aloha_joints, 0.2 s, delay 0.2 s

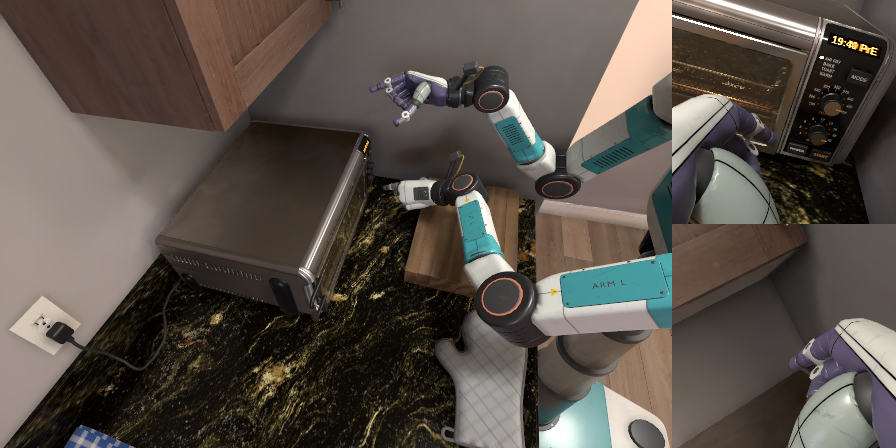R joints 23 10 -5 124 5 -62 78, 596 -152 369, 72 62 -31, 69 -69 21, 65, tips 15 -10 122, 16 103 119, 6 36 87, -9 31 79, -18 32 71. L joints 50 7 -84 85 -7 -58 140, 546 -195 97, 33 -73 -60, -91 -41 0, 65, tips 15 10 122, 16 -104 118, 6 -36 87, -9 -31 78, -18 -32 70. Torso joints 571. Camera 423 559 792, 29 -61 -74, -94 -33 -9
[0.877, 0.131, -1.465, 1.489, -0.128, -1.007, 2.438, 0.70, 0.015, 0.010, 0.122, 0.016, -0.104, 0.118, 0.006, -0.036, 0.087, -0.009, -0.031, 0.078, -0.018, -0.032, 0.070, 0.395, 0.183, -0.093, 2.157, 0.093, -1.076, 1.355, 0.70, 0.015, -0.010, 0.122, 0.016, 0.103, 0.119, 0.006, 0.036, 0.087, -0.009, 0.031, 0.079, -0.018, 0.032, 0.071, 0.571]

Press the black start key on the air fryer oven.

[0.858, 0.359, -1.459, 1.810, -0.113, -1.098, 2.423, 0.70, 0.015, 0.010, 0.122, 0.016, -0.103, 0.118, 0.007, -0.036, 0.087, -0.009, -0.031, 0.078, -0.018, -0.032, 0.070, 0.392, 0.182, -0.094, 2.157, 0.093, -1.073, 1.355, 0.70, 0.015, -0.010, 0.122, 0.016, 0.103, 0.119, 0.007, 0.036, 0.087, -0.009, 0.031, 0.078, -0.018, 0.032, 0.071, 0.572]
